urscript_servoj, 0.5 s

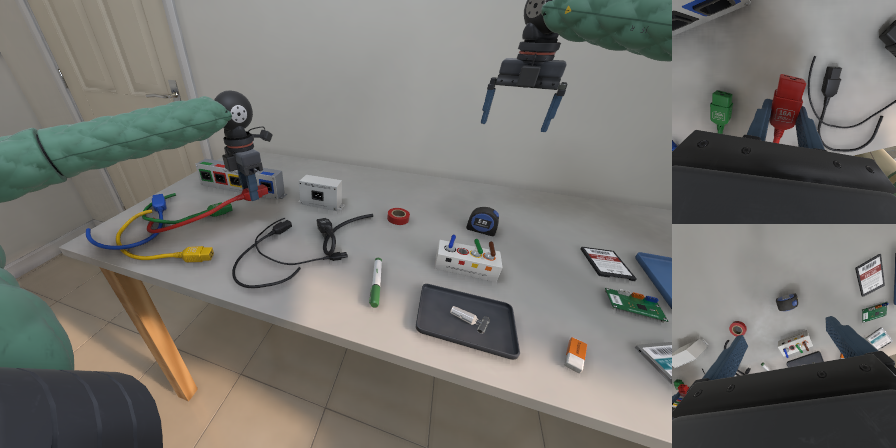R joints 110 11 -95 63 -72 98 -128, 918 66 283, 0 0 -100, 0 -100 0, 110. L joints 122 87 -115 110 97 -94 5, 612 612 90, -1 -6 -100, -32 -95 6, 33. Torso joints 508. Camera 137 53 466, 70 43 -56, 52 -85 0
servoj([1.9191, 0.1883, -1.6560, 1.0920, -1.2623, 1.7049, -2.2307]) # right
rq_move(0) # right
servoj([2.1222, 1.5139, -2.0129, 1.9242, 1.6854, -1.6453, 0.0847]) # left
rq_move(179) # left
set_torso([0.508])

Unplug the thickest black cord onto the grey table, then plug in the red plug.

servoj([1.9185, 0.1868, -1.6562, 1.0897, -1.2625, 1.7051, -2.2318]) # right
servoj([2.1417, 1.5287, -1.9632, 2.0020, 1.7213, -1.7079, 0.1584]) # left
rq_move(255) # left
